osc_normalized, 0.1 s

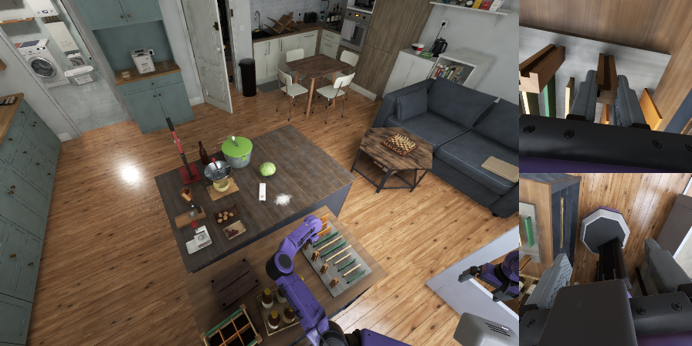R 401 -240 412, 0 0 -100, -35 -94 0, 94. L 533 383 110, 0 0 -100, 68 74 1, 23. Base. Camera -82 421 1315, 64 25 -73, 33 -94 -3

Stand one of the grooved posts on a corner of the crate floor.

[0.000, 0.000, 0.000, 0.000, 0.000, 0.000, -1.00, 0.000, 0.002, 0.109, 0.000, 0.000, 0.000, 1.00, 0.000, 0.000, 0.000]
